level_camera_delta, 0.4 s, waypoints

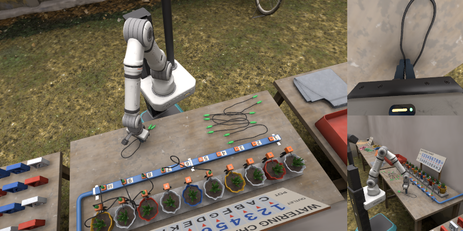R -224 955 429, 1 100 1, -89 0 45, 4. Base. Camera 969, -4 85 52, 100 5 0

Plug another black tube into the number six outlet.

R505460495500500500496 B500500500
